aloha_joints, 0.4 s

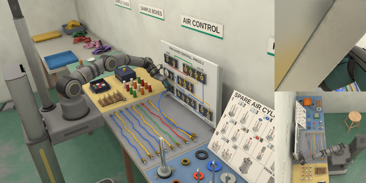R joints -19 76 -6 41 128 -82 -48, 631 -9 90, 21 -36 -91, -11 -93 34, 7, tips 15 30 104, 19 50 105, 4 49 104. Torso joints 581. Base. Camera -108 -1256 881, 35 81 -48, 88 -45 -12
[-0.328, 1.326, -0.105, 0.714, 2.234, -1.438, -0.830, 0.09, 0.015, 0.030, 0.104, 0.019, 0.050, 0.105, 0.004, 0.049, 0.104, 0.581, 0.000, 0.000, 0.000]

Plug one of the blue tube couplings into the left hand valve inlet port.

[-0.328, 1.339, -0.103, 0.690, 2.234, -1.447, -0.838, 0.12, 0.014, 0.028, 0.104, 0.019, 0.052, 0.105, 0.004, 0.050, 0.104, 0.581, 0.000, 0.000, 0.000]
